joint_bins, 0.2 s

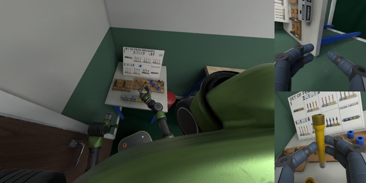R joints 10 -32 117 96 -31 12, 482 -248 155, 93 -28 -24, -34 -91 -25, 9, tips 0 -12 144, 12 14 146, -12 14 146. L joints -25 -31 137 0 -98 -1, 349 93 114, 67 -33 -66, -60 29 -75, 26, tips 0 22 145, 12 -21 147, -12 -21 147. Torso joints 705. Base. Head -22 60. Camera 92 -25 845, 46 -19 -86, -38 -92 0

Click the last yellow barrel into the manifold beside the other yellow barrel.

122 114 126 166 139 68 0 128 128 128 128 127 128 128 127 127 128 128 128 128 128 128 52 128 128 128 128 128 128 128 128 128 128 128 128 128 128 128
